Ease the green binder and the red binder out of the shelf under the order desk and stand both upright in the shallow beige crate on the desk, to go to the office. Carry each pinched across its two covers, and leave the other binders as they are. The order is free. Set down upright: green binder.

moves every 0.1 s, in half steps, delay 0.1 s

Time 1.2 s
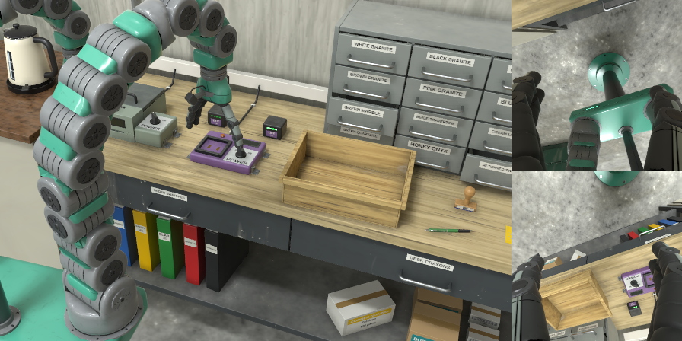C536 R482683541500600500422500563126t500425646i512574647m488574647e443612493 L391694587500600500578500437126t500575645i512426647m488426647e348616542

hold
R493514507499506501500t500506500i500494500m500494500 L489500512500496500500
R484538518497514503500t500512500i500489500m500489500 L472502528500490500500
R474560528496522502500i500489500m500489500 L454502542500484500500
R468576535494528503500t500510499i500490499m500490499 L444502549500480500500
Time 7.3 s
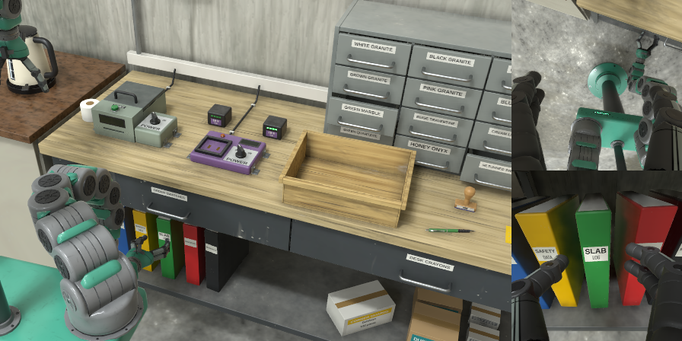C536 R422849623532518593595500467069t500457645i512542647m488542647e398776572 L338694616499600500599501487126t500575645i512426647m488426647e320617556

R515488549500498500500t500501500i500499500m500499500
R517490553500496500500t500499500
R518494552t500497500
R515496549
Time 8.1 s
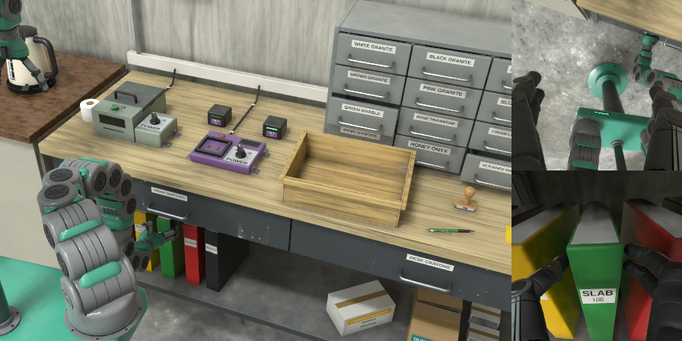C536 R428846644530517594595500470066t500458646i512541647m488541647e406771581 L338694616499600500599501487126t500575645i512426647m488426647e320617556

R515500546
R513500542t500503500i500497500m500497500
R513500536t500505500i500495500m500495500
R510498528
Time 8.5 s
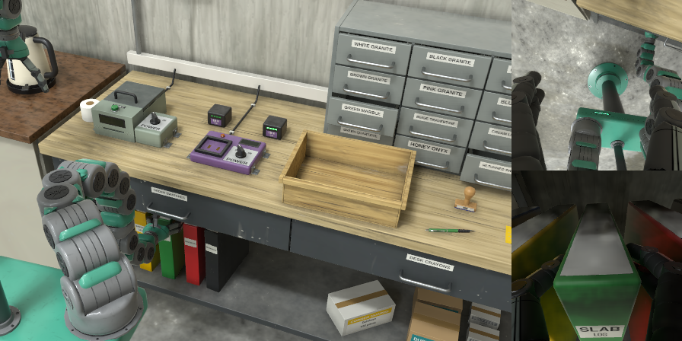C536 R431846654530517594595500470064t500459646i512540647m488540647e405771584 L338694616499600500599501487126t500575645i512426647m488426647e320617556

R506500514t500505500i500495500m500495500
R500502503t500505500i500495500m500495500
Rt500500499i500495500m500495500
Rt500501500i500499500m500499500
Rt500513497i500491498m500491498
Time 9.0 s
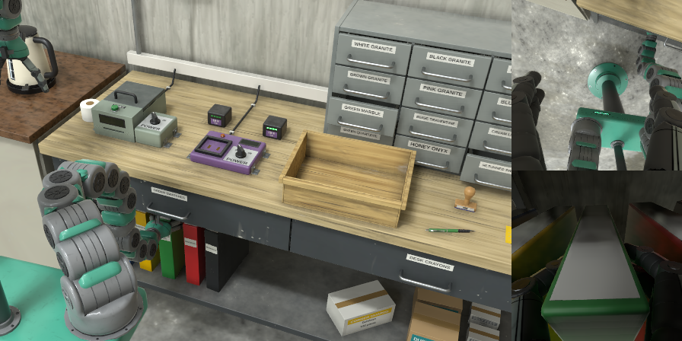C536 R433846656530517594595500469055t500463645i512535647m488535647e405771586 L338694616499600500599501487126t500575645i512426647m488426647e320617556

Rt500526493i500482496m500482496
Rt500534489i500474493m500474493
Rt500532489
R498498496t500532488i500473492m500473492
R495494482
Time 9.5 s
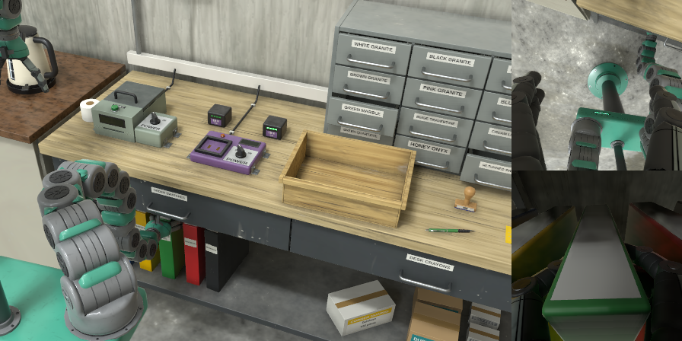C536 R432846657530517594595500469050t500467645i512534647m488534647e405771586 L338694616499600500599501487126t500575645i512426647m488426647e320617556

R490488466
R485482451
R482478440
R480480430
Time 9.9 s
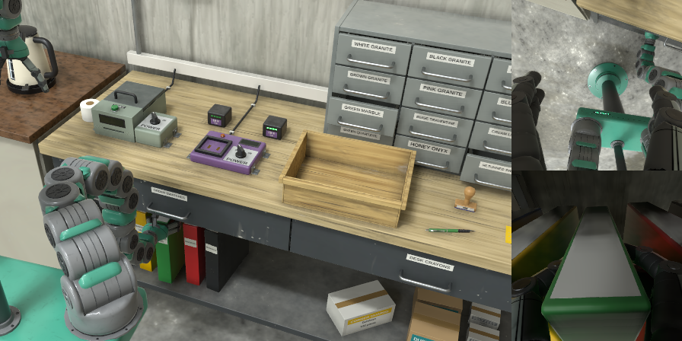C536 R430844650530518594595500470050t500467645i512534646m488534646e408769583 L338694616499600500599501487126t500575645i512426647m488426647e320617556

R477478430
R470480424501504499500
R458482421500510500500
R450482433500514500500e414490473
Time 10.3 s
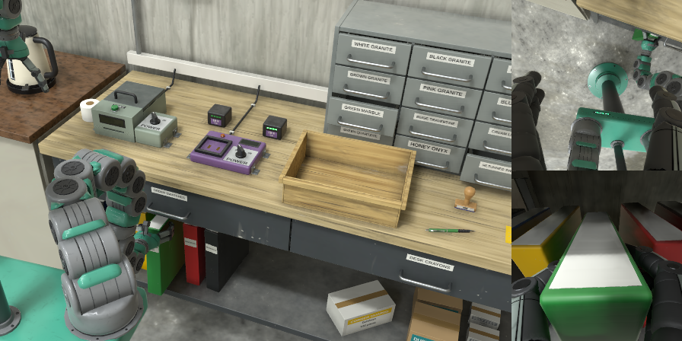C536 R425841634531519593595500468050t500467645i512534646m488534646e413766578 L338694616499600500599501487126t500575645i512426647m488426647e320617556

R449480443500518500500e381482473
R448476450501522499500e366474469
R449468446501524499500e364470460
R450462439504526498500e365468452
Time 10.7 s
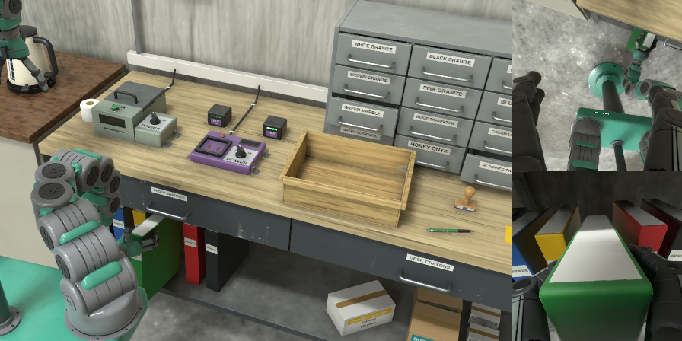C536 R415838622540521589591499459050t500467645i512534647m488534646e392762573 L338694616499600500599501487126t500575645i512426647m488426647e320617556

R457456434506530497500e366464448
R464448429506536497500e366456448
R474446428504540498500e379452455
R491446432504540498500e404454466
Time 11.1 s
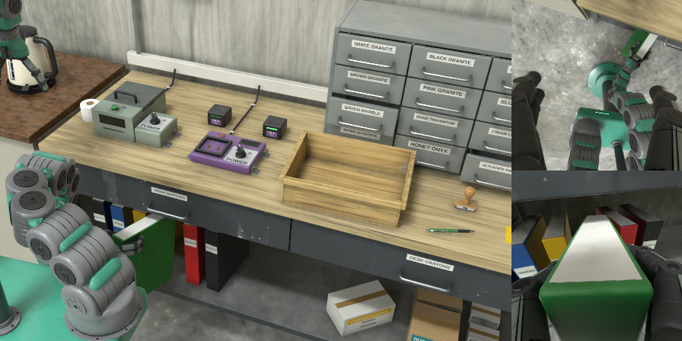C536 R406831609557519580582499443050t500467645i512534647m488534646e366754563 L338694616499600500599501487126t500575645i512426647m488426647e320617556

R504448436503542497500e427456479
R516450438504542496500e446462488
R526452439504542496500e457468499
R534450442505540494500e471468511
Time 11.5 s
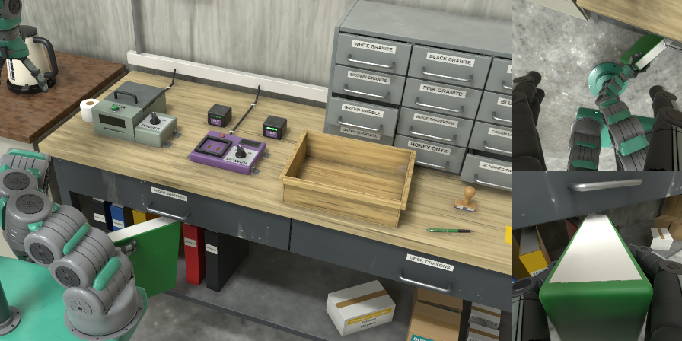C536 R406819592579518558559499419050t500467645i512534647m488534646e351744559 L338694616499600500599501487126t500575645i512426647m488426647e320617556

R543446441504540493500e491466519
R551442444504540493500e516464530
R561438448504540493500e532460540
R570432453502538491500e540456548
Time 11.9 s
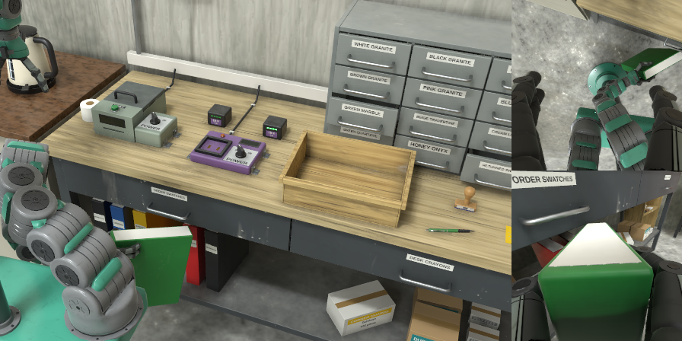C536 R414810581591515538538499408050t500467645i512534647m488534646e350736563 L338694616499600500599501487126t500575645i512426647m488426647e320617556

R576426461502534491500e545450549
R579422472502530491500e549446544
R583420481501524493500e551442539
R584420488501520493500e565440532
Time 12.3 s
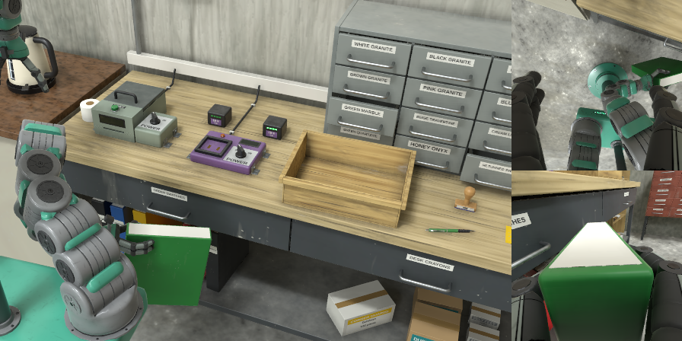C536 R431794570599510511511500401050t500467645i512534647m488534646e360724573 L338694616499600500599501487126t500575645i512426647m488426647e320617556

R583420492501518493500e566438525
R582420493501516493500e574436519
R579420496500514494500e574432511
R578418498501514496500e567428501
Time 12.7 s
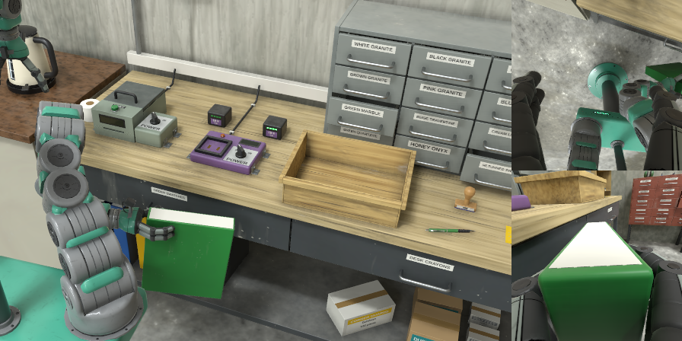C536 R447779568600508500500500400050t500467645i512534646m488534646e375710578 L338694616500600500599501487126t500575645i512426647m488426647e320617556

R579418499500512497500e572426495
R578416498500512497500e583424489
R575414498500510497500e570424483
R573414494500510497500e550426475
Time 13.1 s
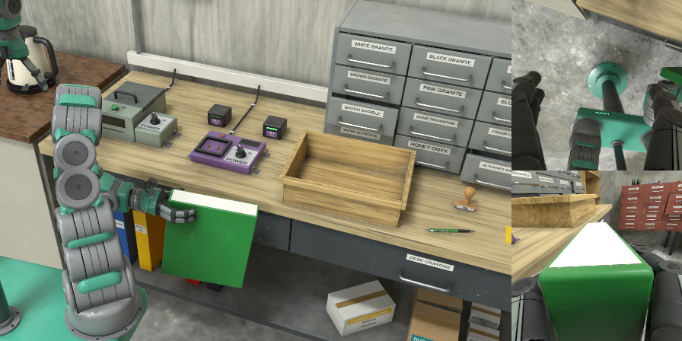C536 R466760567599507489489500401050t500467645i512534647m488534646e392692577 L338694616500600500599500487126t500575645i512426647m488426647e320617556

R573412494500510497500e552428469
R571410494500510497500
R556426495500506497500
R530460497
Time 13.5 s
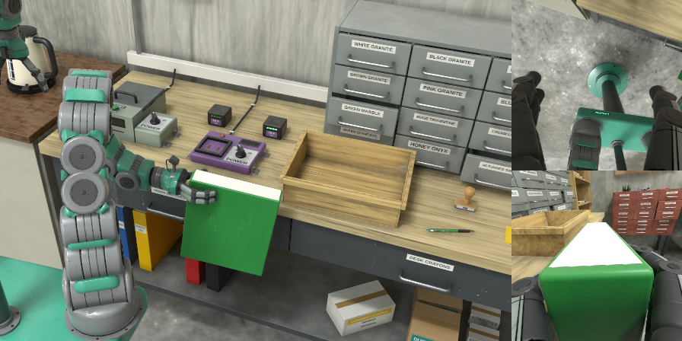C536 R481741565598507481481500402050t500467645i512534647m488534646e405675570 L338694616500600500599500487126t500575645i512426647m488426647e320617556

R508488500498500496500
hold
R497500500500500497500
R503494500
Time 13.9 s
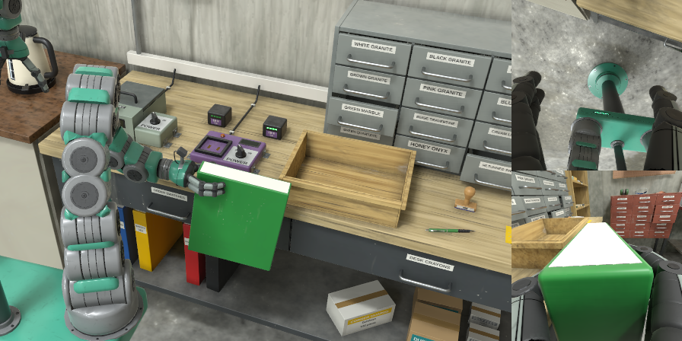C536 R485736565598506480480500402050t500467645i512534647m488534646e409671567 L338694616499600500599501487126t500575645i512426647m488426647e320617556

R513478498501502499500
R524462495500504500500
R531450493499506499500
R538440491500506497500e516460474
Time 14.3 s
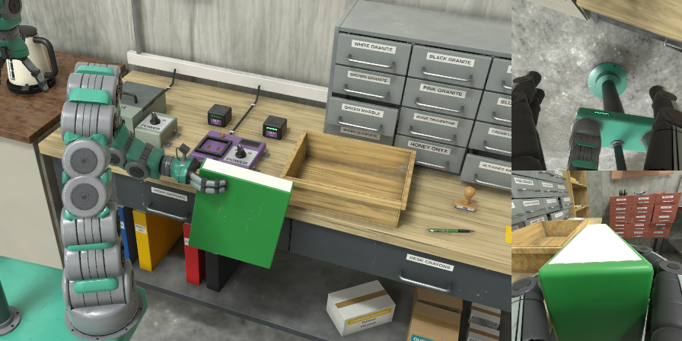C536 R487734564598506479479500402050t500467645i512534647m488534646e412667565 L338694616499600500599501487126t500575645i512426647m488426647e320617556

R545430492500508497500e500458470
R551420492500508497500e513454465
R555410490500506497500e531448458
R559408489500506497500e539448454
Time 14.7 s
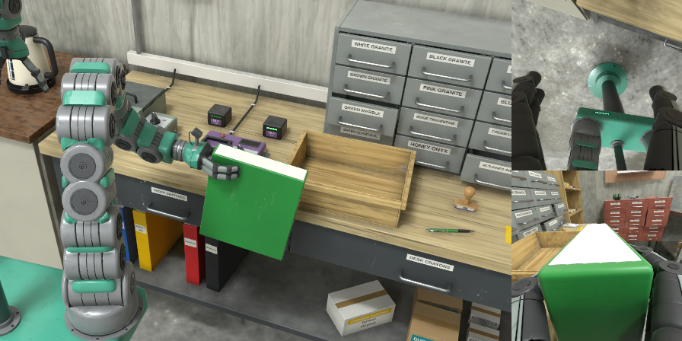C536 R497719562596506473473500404050t500467645i512534647m488534646e415657558 L338694616499600500599501487126t500575645i512426647m488426647e320617556

R560410490500506497500
R562410492500506497500
R562408494498504496500
R564410496497504497500
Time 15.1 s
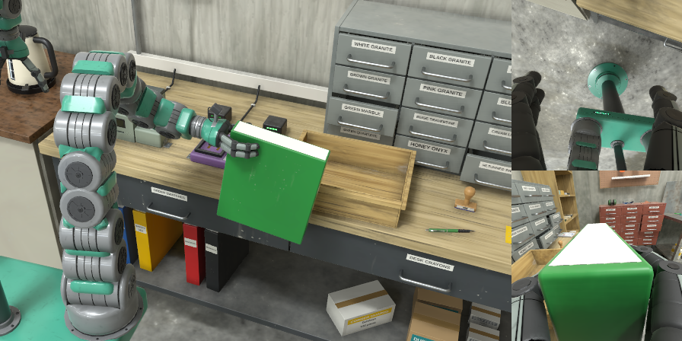C536 R510700560595507468468500405050t500467645i512534646m488534646e425646548 L338694616499600500599501487126t500575645i512426647m488426647e320617556

R564412496499504499500
R565414500500502497500e527472482
R568414505500502497500
R571420511
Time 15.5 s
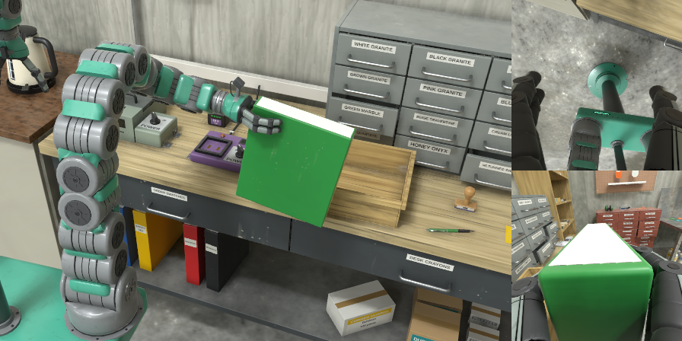C536 R522683559593507465465500406050t500467645i512534646m488534646e432638541 L338694616499600500599501487126t500575645i512426647m488426647e320617556

R576424518
R579434529
R583444540498496496500
R583460551
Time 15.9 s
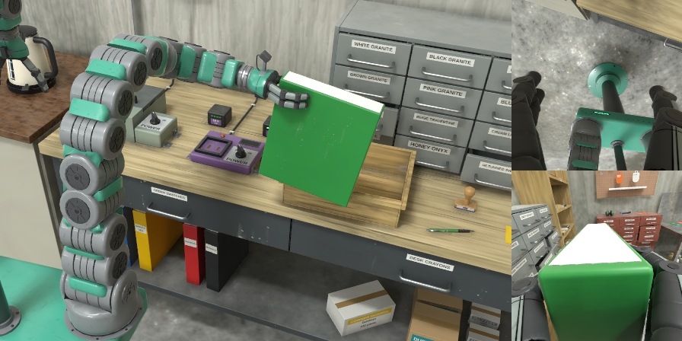C536 R538667561593507464464500407050t500467645i512534646m488534646e442634541 L338694616499600500599501487126t500575645i512426647m488426647e320617556

R582476564498494496500
R576498574
R568522583500494497500
R555536580
